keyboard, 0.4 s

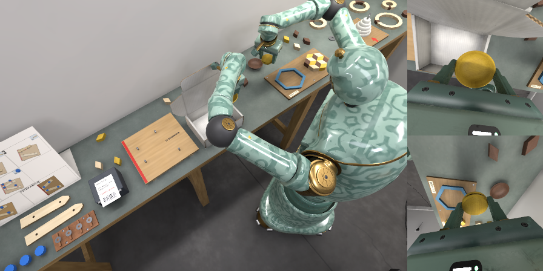R 238 782 857, 15 97 20, -82 1 58, 55. L 39 784 641, -7 99 12, 84 0 55, 82. Base. Camera 1829, -8 87 50, 100 9 0

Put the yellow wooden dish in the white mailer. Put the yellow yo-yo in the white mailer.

R> x8 L> x4 B -3 35 -2.4
